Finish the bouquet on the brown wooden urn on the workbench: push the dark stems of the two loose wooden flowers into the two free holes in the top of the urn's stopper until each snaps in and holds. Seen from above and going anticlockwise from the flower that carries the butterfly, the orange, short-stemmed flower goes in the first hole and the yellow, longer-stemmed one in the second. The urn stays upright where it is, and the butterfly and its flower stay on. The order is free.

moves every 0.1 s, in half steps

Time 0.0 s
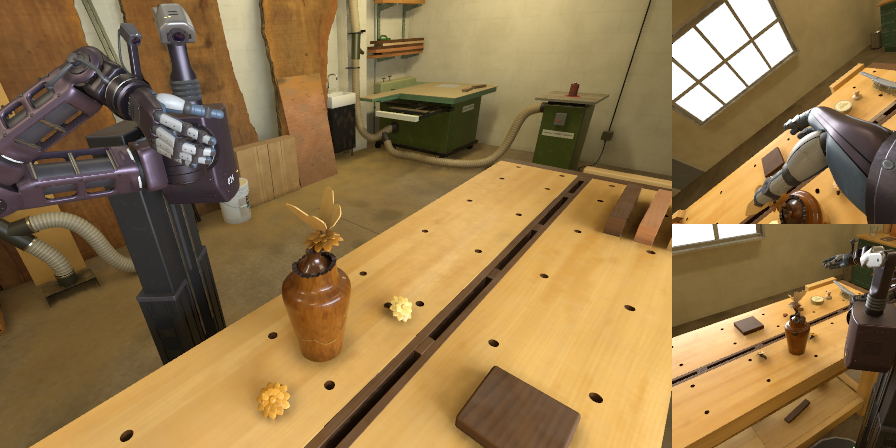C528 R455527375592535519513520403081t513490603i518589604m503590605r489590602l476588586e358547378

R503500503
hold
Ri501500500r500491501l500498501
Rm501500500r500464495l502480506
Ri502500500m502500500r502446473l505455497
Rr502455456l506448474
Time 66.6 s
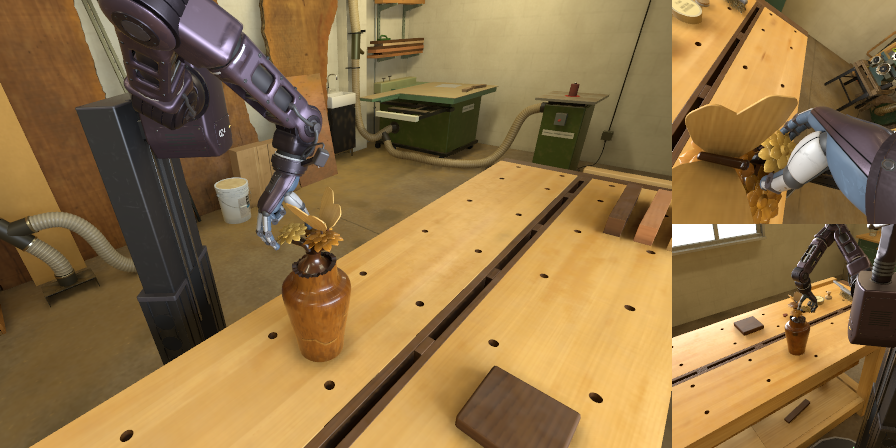C528 R475581392528596507413528459060t513503605i520576606m505575606r491536547l482535543e447488369

Rt500493500i500507500r500497503l501498502
Rt500496500m500505500r500499505l500498504
Rr500499503l500499503
R496494501r500500502l500500502
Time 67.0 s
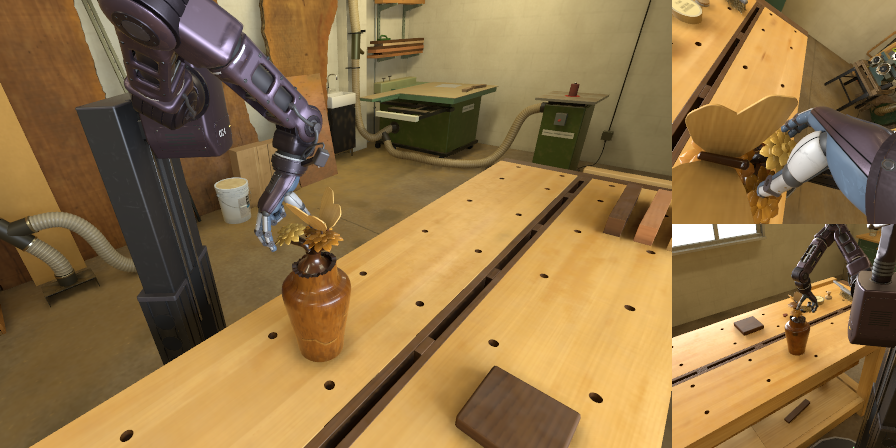C528 R475581392528596507413528459072t512497605i520581606m505582606r491534551l482533546e447488369

R494486502r500500502l500501503
R492484502500506500500
R490486503500516500500e487494500
R488490503500524500500r500500502e485492498
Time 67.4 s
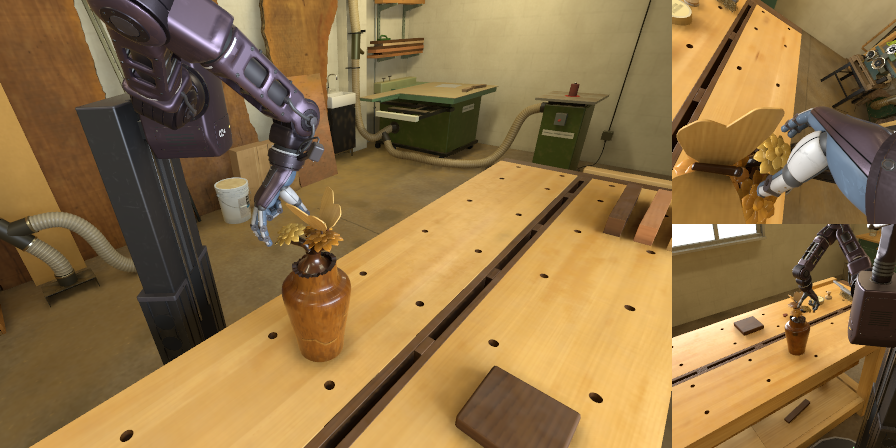C528 R474579392529596505411529464072t512497605i520581606m505582606r491534553l481534549e445487368

R488490503501526502500
R487490504501526502500r500500502l501499500
R487492504501526504500
R488494503501526504500
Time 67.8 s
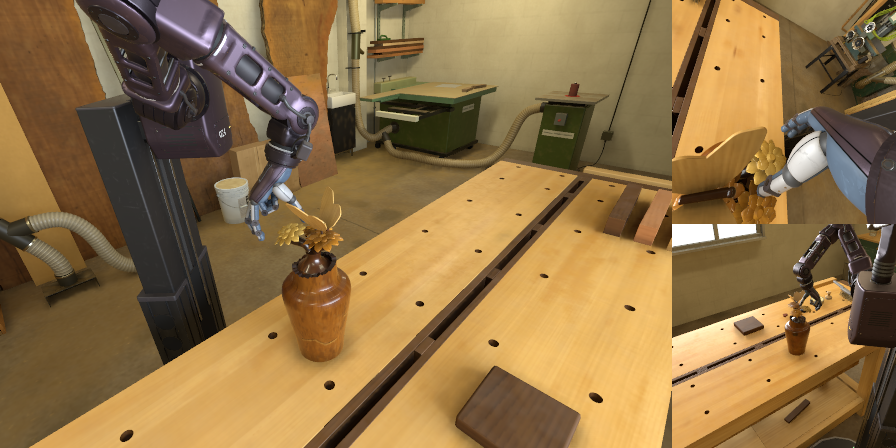C528 R471577392527596500405527484072t512497605i520581606m505582606r491534555l482533549e442486368

R488494503501526504500l500500501
R488496503502526506500l500500501
R488498503501528510500
R490500503500520508500
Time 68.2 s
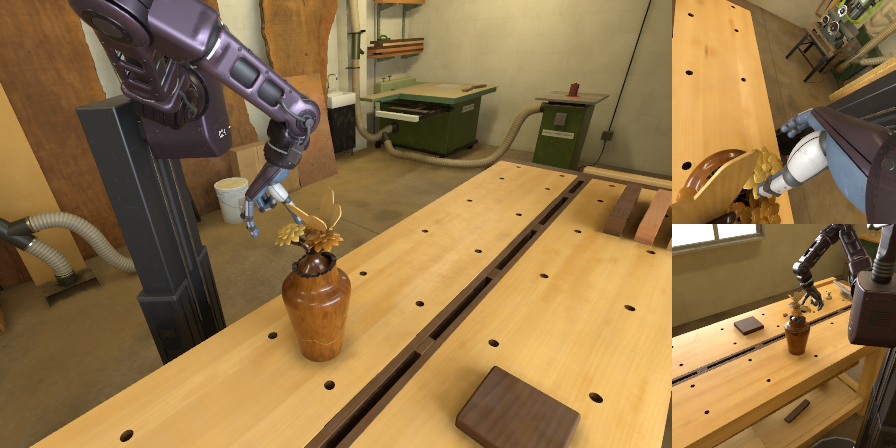C528 R468576392522597496402522503072t512497605i520581606m505582606r491534555l482533550e441487367

R495500504499510504500
hold
hold
R502502499
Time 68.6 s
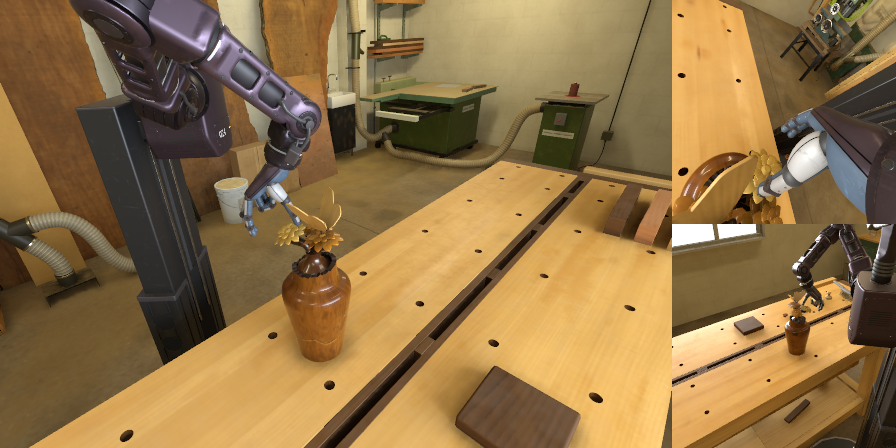C528 R468576392521598495402521505072t512497605i520581606m505582606r491534555l482533550e441487367

R503506497
R501508498
R501508502
R501506504
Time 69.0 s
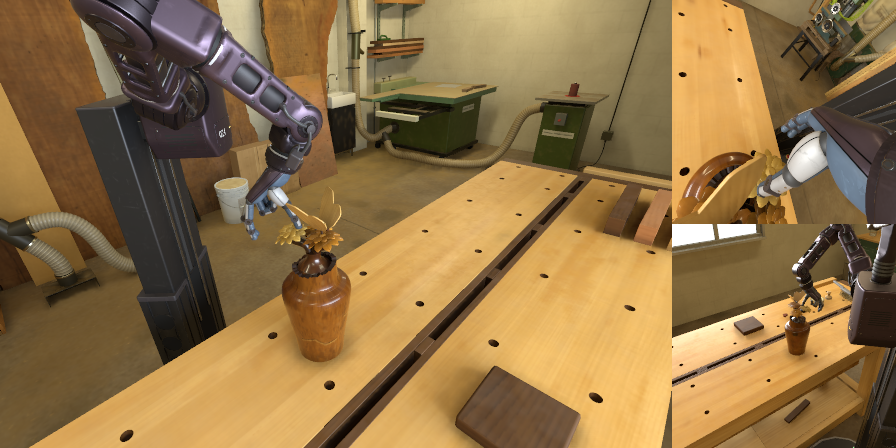C528 R468578392521598495402521505072t512497605i520581606m505582606r491534555l482533550e441488366

R503504503
R505504503
R506504505
R505504503
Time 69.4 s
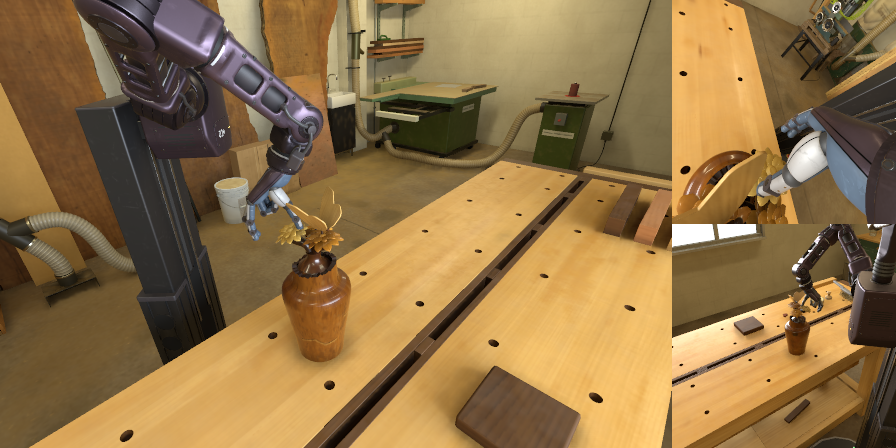C528 R469578392521598495402522505072t513497605i520581606m505582606r491534555l482533550e442489367

Rt500500499
Rt499500499
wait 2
R502504501
R502506501
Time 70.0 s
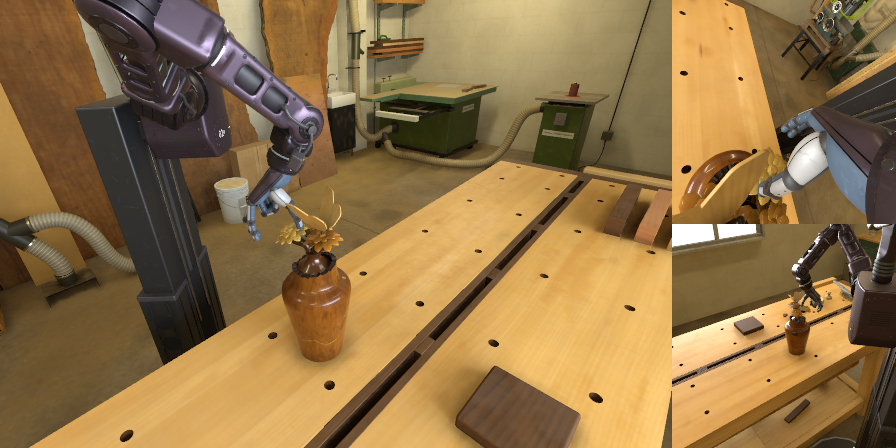C528 R469578392522598495403522505072t513497604i520581606m505582606r491534555l482533550e442489367

R502506501
R502508501
hold
Rt500500501
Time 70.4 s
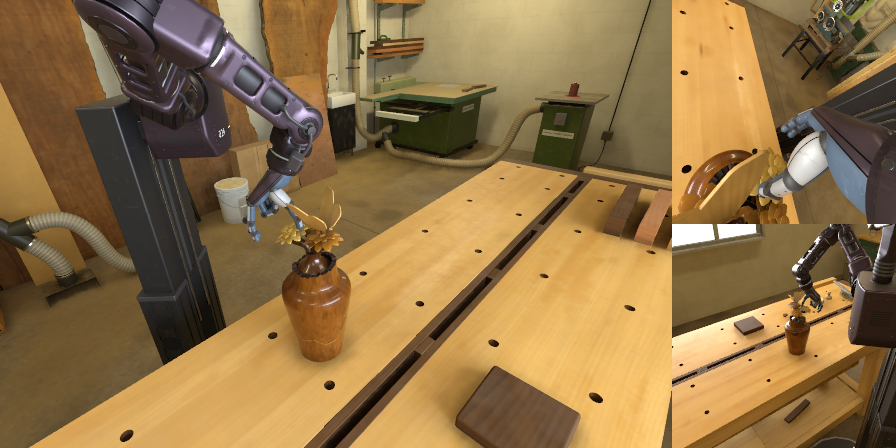C528 R469579392522597495403522505072t512497604i520581606m505582606r491534555l482533550e442489367

hold
hold
hold
hold
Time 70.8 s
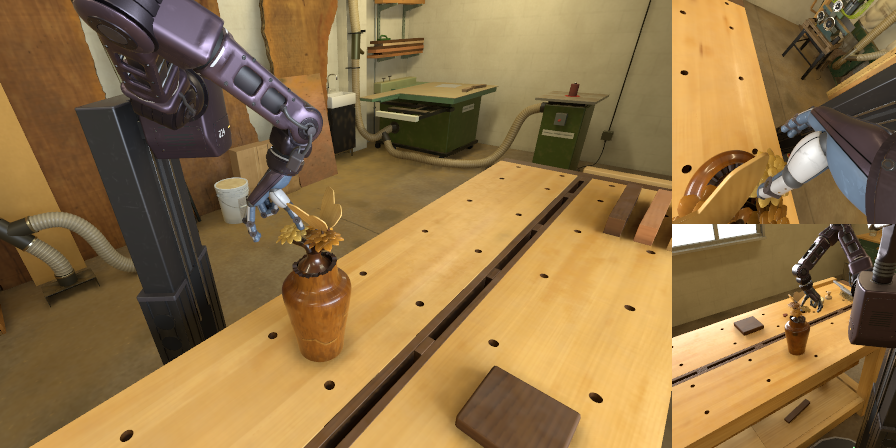C528 R469579392522597495403522505073t512496604i520581606m505582606r491534555l482533550e442489366

R502506499
R501506498t501502501e505500503
R501508498t501502501
Rt502503500
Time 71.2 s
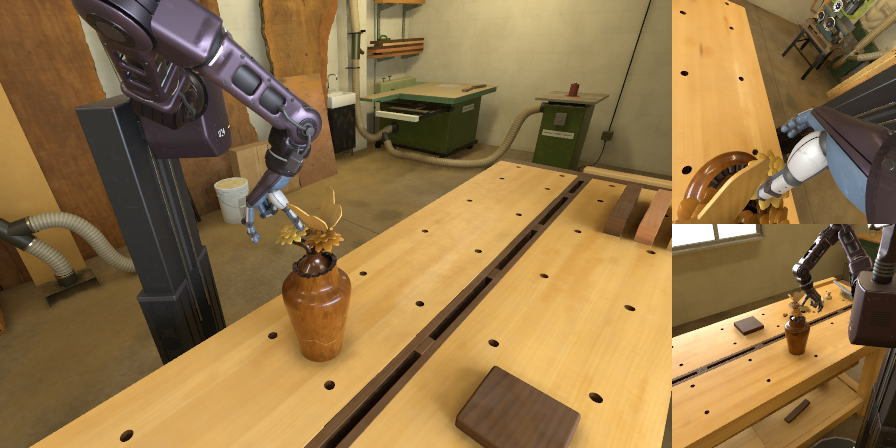C528 R469579391522597495403522505074t511495605i520581606m505582606r491534555l482533550e442489367

R504508499
Rt503504500
Rt503504500
hold
Rt504504501
R502506501
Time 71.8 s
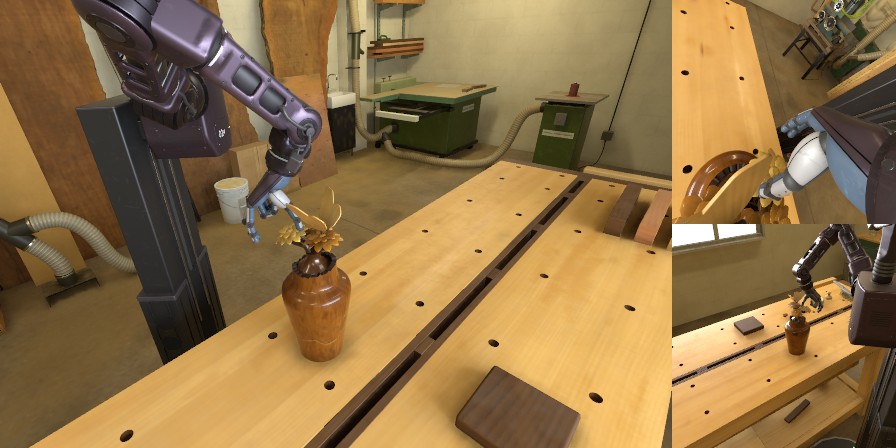C528 R469579391522597495403523505073t511496604i520581606m505582606r491534555l482533550e442489366

R504504505t504504501
R506500505
R504498505
R499494504
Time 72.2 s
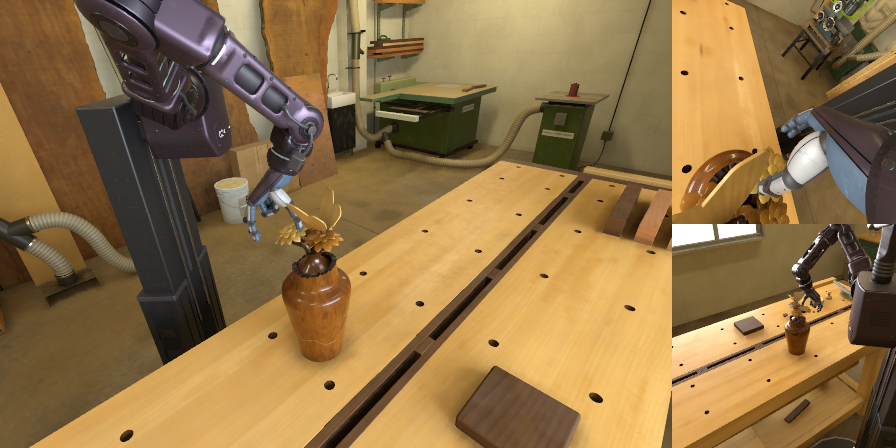C528 R469578392522597495403522505070t514499604i520581606m505582606r491534555l482533550e442488367

R495490504t502502501
R490480503t501501501e488484503
R485470506t499498500e485468513
R487474506t498497500e486468515
